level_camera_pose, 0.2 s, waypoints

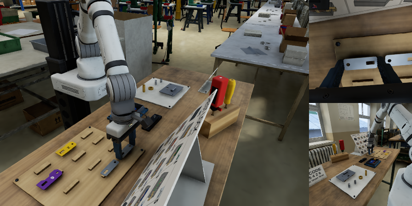R -83 468 479, 0 100 -1, -49 0 -87, 62. Base. Camera 490, 1 52 86, 100 -2 0
R479617370500600499451500413062 B500500500

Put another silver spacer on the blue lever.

R478607384500600500451500413054
